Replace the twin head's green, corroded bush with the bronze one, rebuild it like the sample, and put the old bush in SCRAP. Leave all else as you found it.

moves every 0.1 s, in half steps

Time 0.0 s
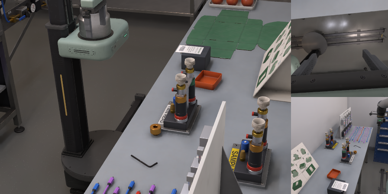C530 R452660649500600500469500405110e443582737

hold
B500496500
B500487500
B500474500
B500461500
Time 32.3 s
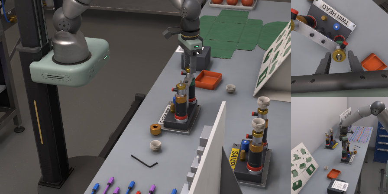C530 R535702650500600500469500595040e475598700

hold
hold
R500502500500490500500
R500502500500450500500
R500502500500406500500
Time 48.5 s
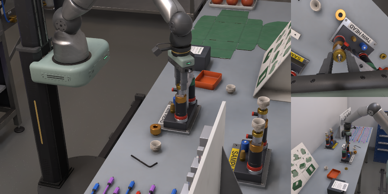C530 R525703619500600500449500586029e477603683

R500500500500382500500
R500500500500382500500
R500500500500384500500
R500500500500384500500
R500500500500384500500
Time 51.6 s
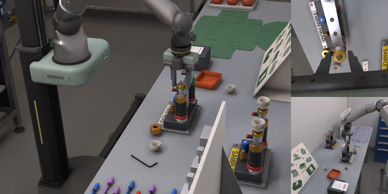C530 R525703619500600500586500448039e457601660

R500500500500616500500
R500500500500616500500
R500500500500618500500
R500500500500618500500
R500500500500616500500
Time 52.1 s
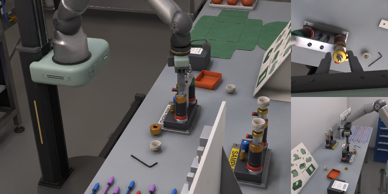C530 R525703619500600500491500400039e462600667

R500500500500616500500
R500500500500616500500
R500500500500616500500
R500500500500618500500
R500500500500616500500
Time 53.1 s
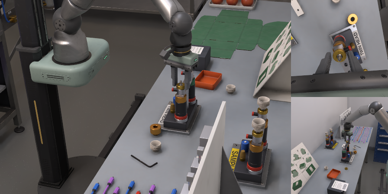C530 R525703619500600500426500568039e473601680

R500500500500616500500
R500500500500612500500
R500500500500584500500
R500500500500550500460
R499500498500522500500
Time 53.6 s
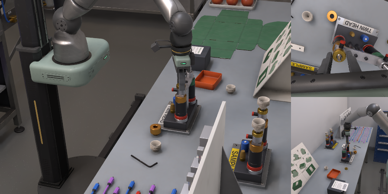C530 R525703619500600500494500600028e478604685

hold
hold
R498500501500492500500
R498500501500450500500
R498500501500406500500
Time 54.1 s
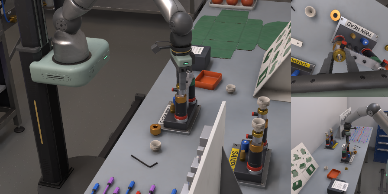C530 R525703619500600500469500595028e478603685

R498500501500386500500
R500500500500382500500
R500500500500382500500
R500500500500382500500
R500500500500384500500
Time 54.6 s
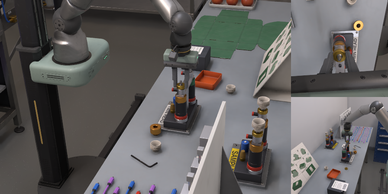C530 R525703619500600500401500515028e471601678

R500500500500384500500
R500500500500382500500
R500500500500382500500
R500500500500384500500
R500500500500384500500
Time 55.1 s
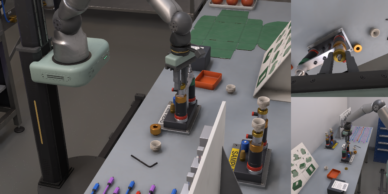C530 R525703619500600500443500418028e465600671

R500500500500382500500
R501500502500382500500
R501500502500384500500
R501500502500384500500
R501500502500382500500
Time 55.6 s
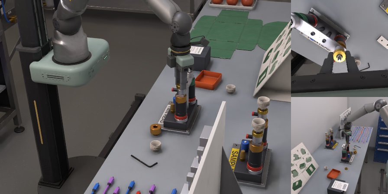C530 R525703619500600500548500412028e460600664

R501500502500384500500
R501500502500384500500
R501500502500382500500
R501500502500382500500
R501500502500388500500
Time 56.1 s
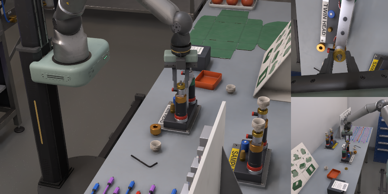C530 R525702619500600500600500504028e454602657

R500500503500416500500
R500500503500450500512
R500500503500478500500
R500502500500494500500
hold
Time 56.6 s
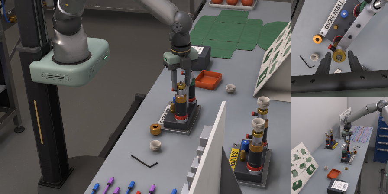C530 R525703619500600500593500537040e452603654

hold
hold
R498500501500550500500
R498500501500598500500
R501498502500616500500
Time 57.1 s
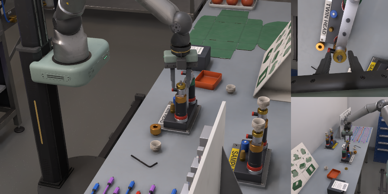C530 R525703620500600500600500490040e454602657

R502498499500618500500
R500500500500616500500
R500500500500616500500
R500500500500618500500
R500500500500616500500
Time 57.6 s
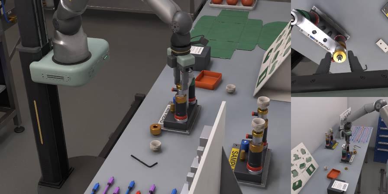C530 R525703619500600500535500406040e460600664

R500500500500616500500
R500500500500616500500
R500500500500616500500
R500500500500616500500
R500500500500618500500
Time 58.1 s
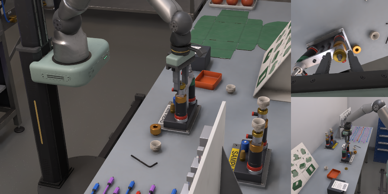C530 R525702619500600500432500427040e465600671

R500500500500618500500
R500500500500616500500
R500502500500616500500
R500502500500616500500
R500500500500616500500
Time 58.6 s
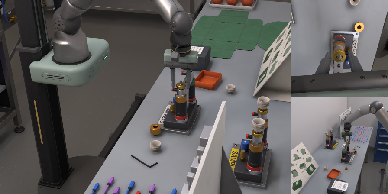C530 R525703619500600500404500529040e471601678

R500498500500618500500
R500500500500618500500
R500502500500616500500
R500500500500610500500
R500500500500582500500
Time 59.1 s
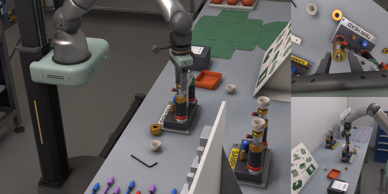C530 R525703619500600500479500598040e478603685

R500500500500550500460
R500500500500524500500
hold
hold
R500500500500490500500
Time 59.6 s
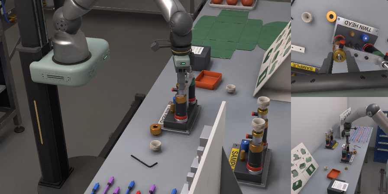C530 R525703619500600500494500600029e479604686

R500500500500450500500
R500500500500406500500
R500500500500386500500
R500500500500384500500
R500500500500384500500
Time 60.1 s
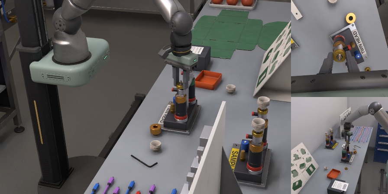C530 R525703619500600500417500556029e474602681

R500500500500384500500
R500500500500384500500
R500500500500382500500
R500500500500382500500
R500500500502384499500
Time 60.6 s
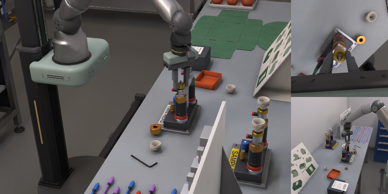C530 R525703619500600500413500450029e468600674

R500500500502384499500
R500500500500384500500
R501500502500382500500
R501500502500382500500
R501500502500384500500
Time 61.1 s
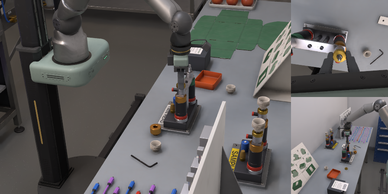C530 R525702619500600500506500400029e462600668

R501500502500384500500
R501500502500382500500
R501500502500384500500
R501500502500384500500e475506469
R501500502500384500500
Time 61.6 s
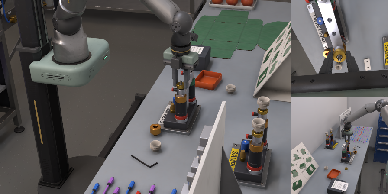C530 R525702619500600500592500461029e457601660

R501500502500384500500
R501500502500388500500
R501500502502416499500
R501500502503450500511
R501500502500476500500
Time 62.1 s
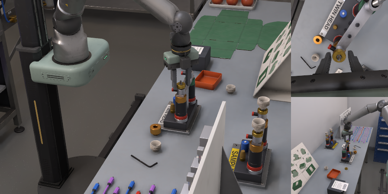C530 R525702619500600500593500536040e452603654

hold
R497500500
hold
hold
hold
R500500500501550502500
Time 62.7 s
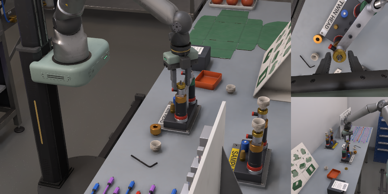C530 R525702619500600500593500537040e452603654

R500500500500600500500
R501500502500616500500
R500498500500616500500
R502500499500616500500
R500500500500616500500
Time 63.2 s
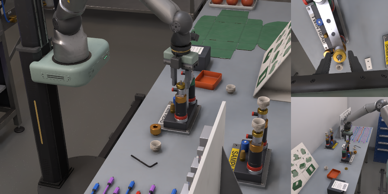C530 R525702619500600500579500439040e457600661

R500500500500616500500
R500500500500618500500
R500500500500616500500
R500500500500616500500
R500500500500616500500
